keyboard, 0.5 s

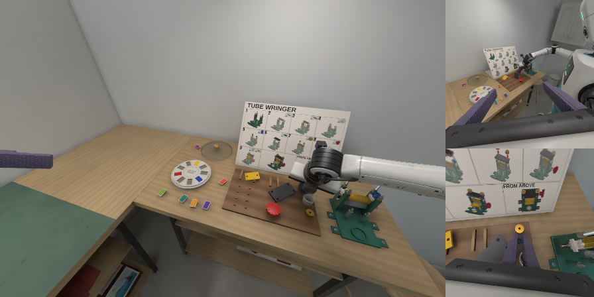R 314 459 377, 26 87 42, 85 0 -53, 13. L -278 149 134, 86 38 35, 46 -25 -85, 128. Base. Camera 490, 0 58 81, 100 0 0

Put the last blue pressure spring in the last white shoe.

R> d2 r62 s2 q2 x13
